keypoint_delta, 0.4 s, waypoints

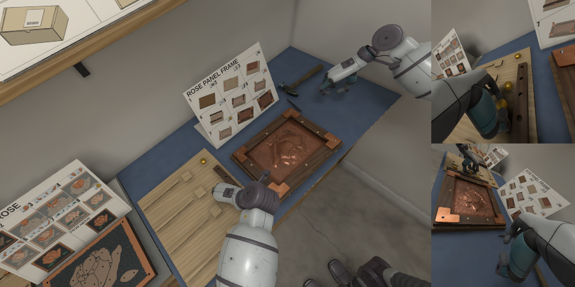R 396 702 643, -1 100 0, -100 -1 1, 11, tips 24 36 133, 26 81 135, 8 54 93. L -81 799 230, -5 100 2, 94 5 -34, 9, tips 24 -37 132, 26 -79 134, 8 -54 86. Base. Camera 1607, -14 84 53, 99 16 0

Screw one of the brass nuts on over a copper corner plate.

R500500500505500500496500500t500500500i500500500m500500500 L500488500492500503508501497t500494499i501506498m500500495 B500500500
